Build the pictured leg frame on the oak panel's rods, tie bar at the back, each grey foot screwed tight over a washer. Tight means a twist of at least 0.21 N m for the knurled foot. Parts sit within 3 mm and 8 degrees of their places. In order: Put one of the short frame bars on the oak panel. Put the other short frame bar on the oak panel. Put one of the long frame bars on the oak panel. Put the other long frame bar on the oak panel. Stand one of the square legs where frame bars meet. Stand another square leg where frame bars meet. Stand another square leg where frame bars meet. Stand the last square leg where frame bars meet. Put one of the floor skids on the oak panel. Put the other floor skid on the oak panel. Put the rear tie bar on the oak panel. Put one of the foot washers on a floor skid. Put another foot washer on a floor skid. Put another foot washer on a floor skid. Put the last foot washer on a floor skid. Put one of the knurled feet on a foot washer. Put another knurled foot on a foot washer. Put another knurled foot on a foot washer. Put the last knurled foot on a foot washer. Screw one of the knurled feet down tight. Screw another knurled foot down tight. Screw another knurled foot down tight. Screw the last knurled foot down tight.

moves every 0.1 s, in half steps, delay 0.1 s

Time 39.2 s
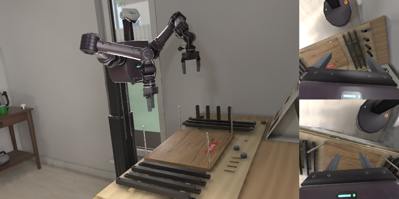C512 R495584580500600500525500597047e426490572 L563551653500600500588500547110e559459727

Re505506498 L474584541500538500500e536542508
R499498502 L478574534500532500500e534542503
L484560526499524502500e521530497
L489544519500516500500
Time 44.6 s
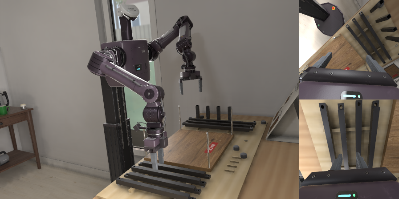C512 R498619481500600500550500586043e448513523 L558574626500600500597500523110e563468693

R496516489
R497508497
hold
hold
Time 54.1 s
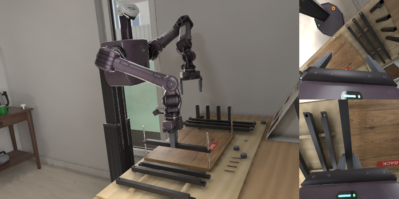C512 R518619522500600501552500585020e456511524 L558574626500600500597500523110e563468693

R499554502e523528506
R497542503e522522506
R498526504
R499512502
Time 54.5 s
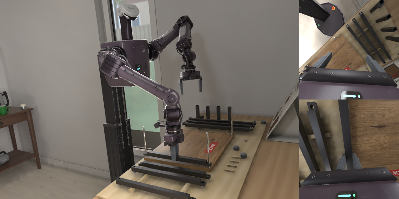C512 R518631522500600500552500585020e459516525 L558574626500600500597500523110e563468693

R499502502
hold
hold
R498500504500500500514
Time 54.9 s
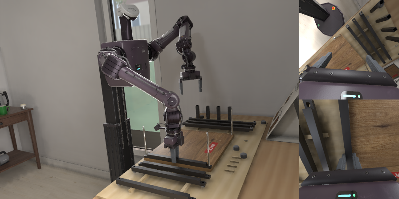C512 R518632522500600500552500585020e459516525 L558574626500600500597500523110e563468693

hold
hold
hold
R499498502
hold
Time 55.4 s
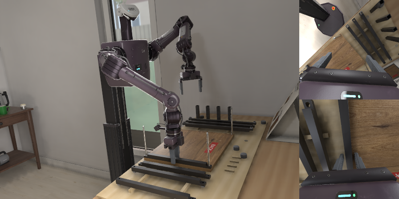C512 R518633522500600500552500585034e459517525 L558574626500600500597500523110e563468693

R499494502
R499482502500496500500
R497468501500490500508
R497464497500476500500
R496466494500462500500
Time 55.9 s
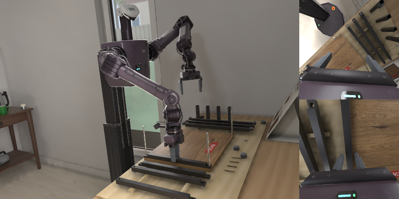C512 R518628521500600501547500588034e457514525 L558574626500600500597500523110e563468693

R495464491500446500500
R494466489500432500500
R493476486500424500500
R492486483500420500500
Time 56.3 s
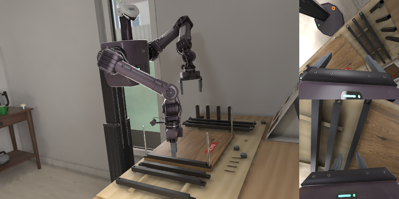C512 R517621519500600501504499600042e456509524 L558574626500600500597500523110e563468693

R494490484500418500500e500504500 Le502502496
R494490484500418500500
R493492486500418500500e501504498
R494492484498418499500e501500498
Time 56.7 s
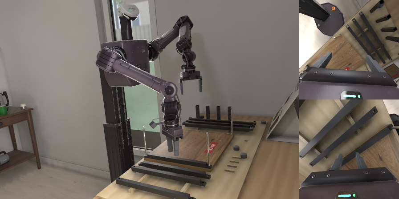C512 R516619514500600501444499583042e454509524 L558574626500600500597500523110e563468693

R494492484498418499500e503498499
R494490484500418500500e503502499
R493490486500418500500e505498503
R493492486500418500500e503502499
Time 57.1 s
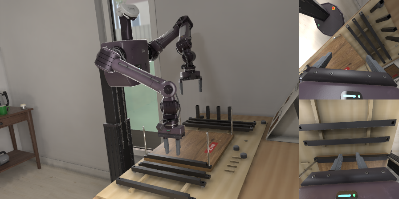C512 R515618510499600501406499534042e453508524 L558574626500600500597500523110e563468693

R496490485498418499500
R491492485500418500500
R493492486500418500500e503502499
R495494487500418500500
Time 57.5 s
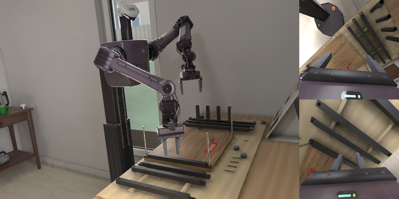C512 R514616506499600500404499472042e452508524 L558574626500600500597500523110e563468693

R493502486500422500500e505508498
R495510487499430497500
R493516490500444500500
R496516494500458500500e513516501
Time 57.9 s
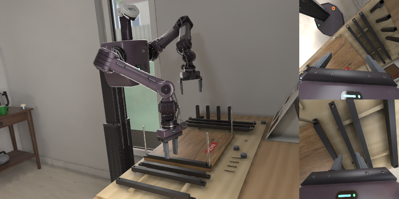C512 R513618503500600500433500425042e453509524 L558574626500600500597500523110e563468693

R498520499498474499500e509522500
R497520501498486499500
R499510502
R499502502
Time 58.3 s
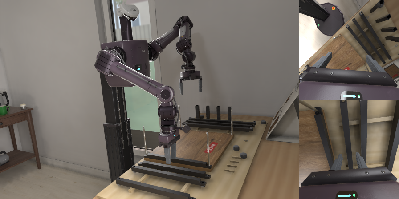C512 R512623502500600500448500415042e453512524 L558574626500600500597500523110e563468693

hold
hold
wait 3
R498506504
R498516504
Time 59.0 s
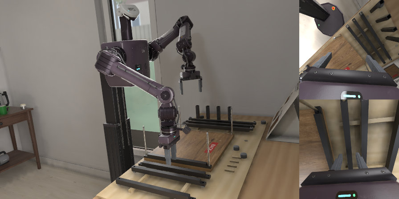C512 R512623502500600500448500415042e454512524 L558574626500600500597500523110e563468693

R498522504
R498524504
R498526504
R498524504500500500500
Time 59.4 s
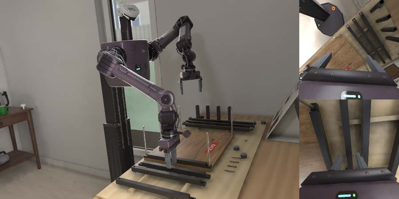C512 R512628502500600500448500415042e456515524 L558574626500600500597500523110e563468693

R498518504
R499512502
R501506503
hold
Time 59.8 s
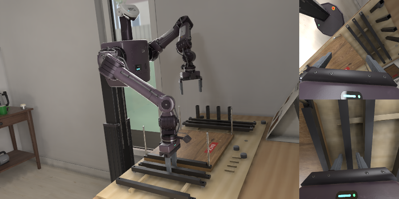C512 R512633502500600500448500415042e457517525 L558574626500600500597500523110e563468693

hold
R498496504500500500460
R497496503500500500460
R499498502500500500460
R499498502
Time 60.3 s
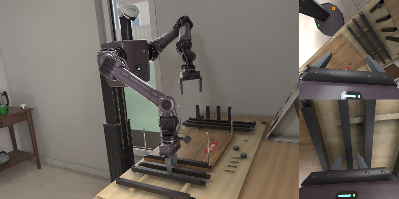C512 R512633502500600500448500415028e457517525 L558574626500600500597500523110e563468693

R498498504500500500472
hold
hold
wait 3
R499482502 L509500515e509512513
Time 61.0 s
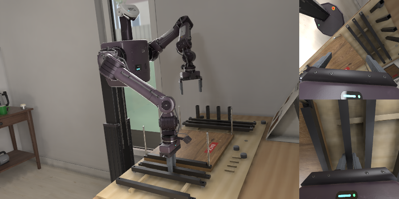C512 R512633502500600500448500415020e457517525 L558574626500600500597500523110e563468693

R499462502 L519500531e516526532
R500442504 L528500548e519536550
R500428504 L539498560e513532559
R502412505 L550500574e503524570
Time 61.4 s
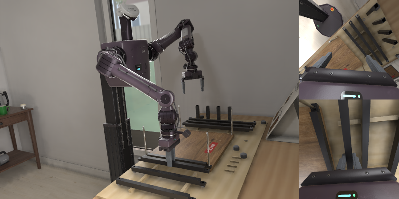C512 R512622502500600500448500415020e453512524 L564574635500600500597501523110e566474704

R500400504 L558500584e499534579
R502396510 L559500587e494536581
R509400519 L561500588e486528573
R517408534 L561500588e481522564
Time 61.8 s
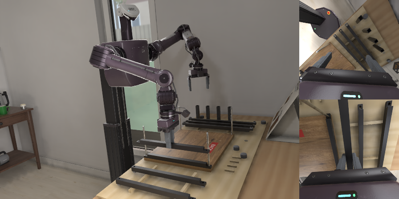C512 R514600504500600500448500415020e447503524 L578574653499600499597501523110e564481723

R524420548 L558500584e481522555
R532438563 L550500574e483518543
R541456574e536474508 L540500560
R544474582e548470511 L530500545
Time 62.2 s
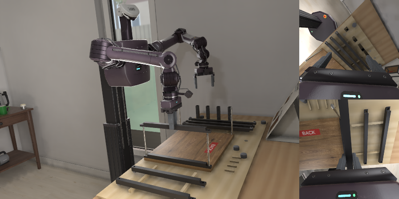C512 R521587517500600500448500415020e450497525 L589575669499600499597501523110e560486735

R546484587e554480512 L522498530
R548492592e558490513 L508498517
R548498592
R546500592e569488523 L497498501
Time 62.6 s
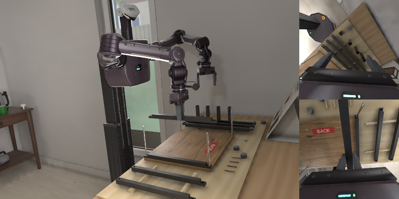C512 R532585537500600500448500415020e462494527 L592575673499600500597501523110e558487737

R547500590e572482529
R546498592e574486534
R548498592
R548498591
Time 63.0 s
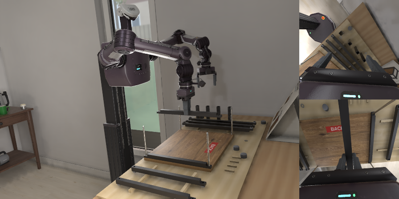C512 R543585557500600500448500415020e477491534 L592575673500600500597500523110e559487737

R547500590
R547500590
R546498592e572502560
R544498591e567488569
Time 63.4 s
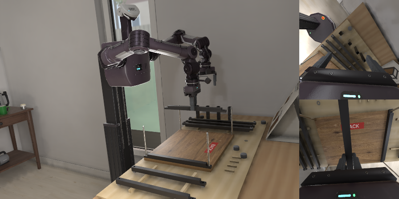C512 R554586577499600500448500415020e492492545 L592575673500600500597500523110e559487737

R545498589e563490573
R546500587e560506574
R544502586e554514573
R541504578e548516573
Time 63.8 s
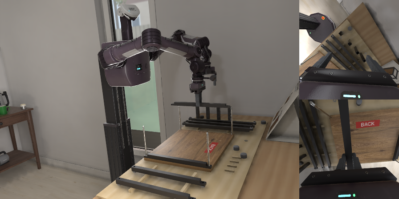C512 R565587597499600500448499415020e505492561 L592575674500600500597500523110e559487737

R534506569e539516569
R526508554
R517510539
R511510525
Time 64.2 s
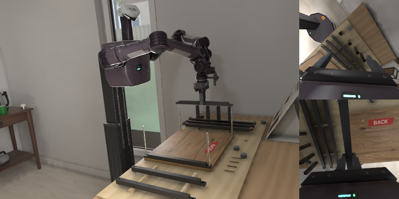C512 R572589610499600500448500415020e512495573 L592575674500600500597500523110e559487737

R504508515
R501504507
hold
hold
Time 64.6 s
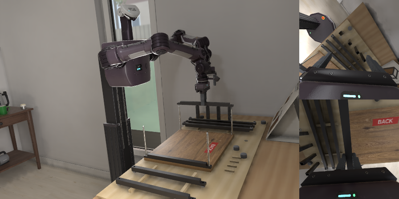C512 R573591612500600500448500415020e513497575 L592575673500600500597500523110e559487737

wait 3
R494496495 L495498497
L494498495
hold
hold
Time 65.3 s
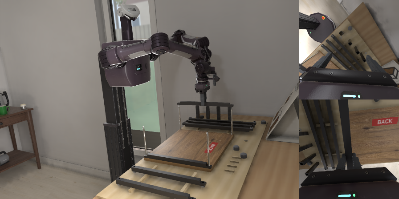C512 R573591611500600500448500415020e512496574 L592575673500600500597500523110e559487736

hold
hold
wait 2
R495502497
R495508497
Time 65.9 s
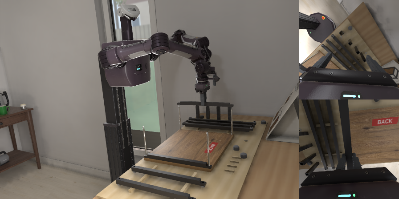C512 R573591611500600500448500415020e512497574 L592575673500600500597500523110e559487736

R496512498
R496514498
R496512500
R496506500
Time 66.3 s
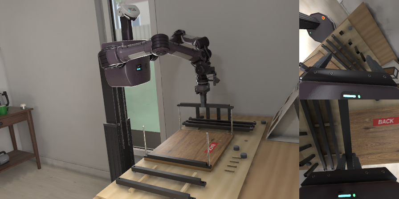C512 R573594611500600500448500415020e513499575 L592575673500600500597500523110e559487736

R496502498
R495498497
R495498497
R496498498
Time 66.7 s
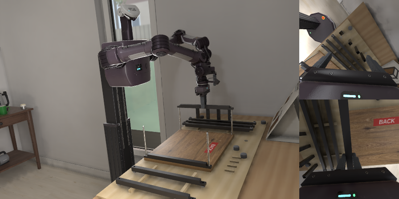C512 R573595611500600500448500415020e513499574 L592575673500600500597500523110e559487736

R497498501
hold
R495498502
R493500501
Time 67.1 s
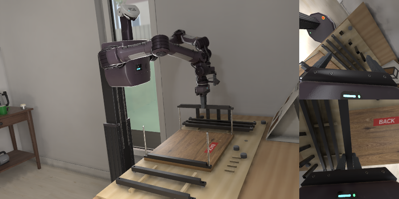C512 R573595611500600500448500415020e513499575 L592575673500600500597500523110e559487736

R494502499
R497502497
hold
R496498498
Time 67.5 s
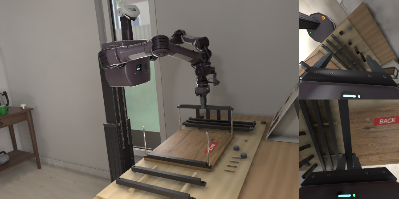C512 R573596611500600500448500415020e513499575 L592575673500600500597500523110e559487736

hold
hold
R496514500
R496532500
R496548500
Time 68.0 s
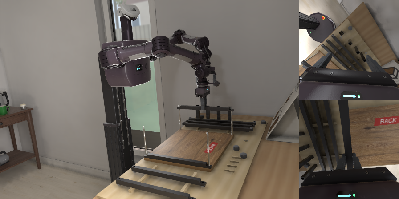C512 R573600611500600500448500415020e514502575 L592575673500600500597500523110e559487736

R496560498
R496576498
R496584498
R496582500
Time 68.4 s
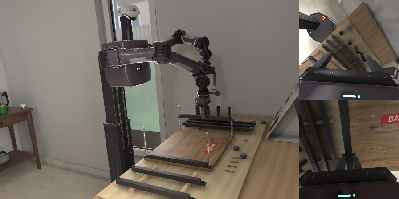C512 R573617611499600500448500415020e515512578 L592575673500600500597500523110e559487736

R497572501e499564526
R497556501e499558526
R496542500e495548520
R496526498
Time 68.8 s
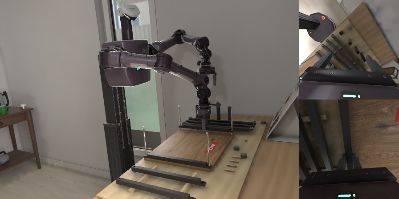C512 R573631611500600500448500415020e514524583 L592575673500600500597500523110e559486736

R496512498
R496502498
hold
hold
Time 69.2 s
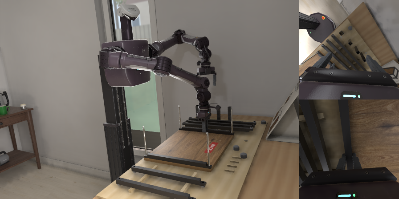C512 R573632611500600500448500415020e514526583 L592575673500600500597500523110e559486736

R496502500500500500514
hold
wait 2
R496498498
hold
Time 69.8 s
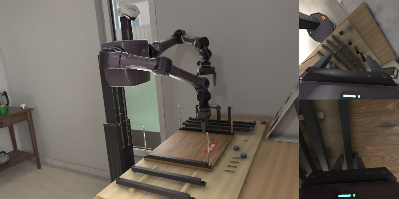C512 R573633611500600500448500415034e514526583 L592575673500600500597500523110e559487736

R493488497 L499502493501494498460
R489474495 L506514483501484498460
R484460488 L512526468500474500460
R474450479 L520538456500464500500e534510450
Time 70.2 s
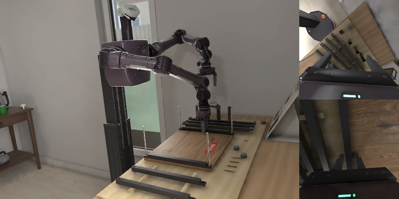C512 R572629611500600500448500415034e514523579 L593577670500600500595500531110e562486732

R461442469 L526550444500454500460e542524438
R446434460 L530560435500444500460e544536428
R436432453 L531566433499442497463e541544426
R429436448 L528568440499448497500
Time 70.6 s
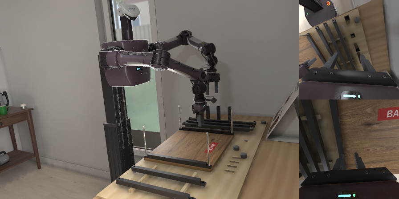C512 R563616603500600500448500415034e508513561 L600590658499600500577500564057e571493717

R426442446 L522568453498458499500
R422446444 L516568466498470499500
R423448442 L510568478499480497500
R423448442e436458444 L506566487499488497500
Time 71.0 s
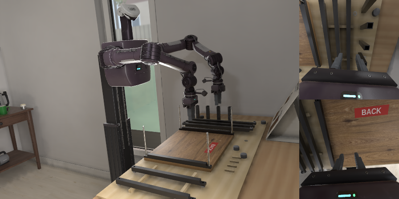C512 R547603591501600500448500415034e494504544 L605605648499600500555500583041e575502706

R423448442e431442453 L502560496
R423448442e423448456 L500550500
R423448442e416464457 L497540501
R424448441e410470461 L497532501
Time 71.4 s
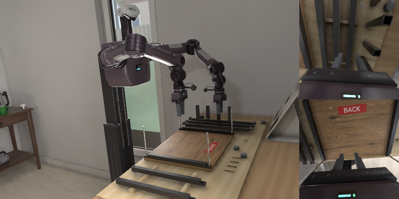C512 R531592578501600500448500415034e476493533 L606619647500600500552500585041e576508702

R424448441e407460472 L496520500
R424450441e402466479 L498506499
R431454448 L497500501500498500500
R442460458
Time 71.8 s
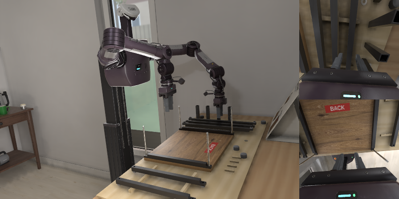C512 R515581566500600500448501415034e453487527 L606622647500600500552500585041e576510701

R456470466e444486498 L497498501500500500500
R469478477e461480504
R480484486
hold
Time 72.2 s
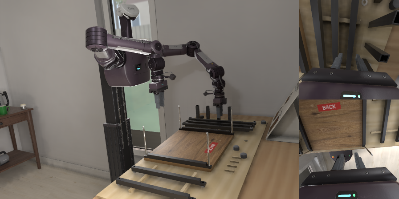C512 R506575559500600500448500415034e442486527 L606622646500600500552500586041e576510701

R498498499
hold
hold
hold
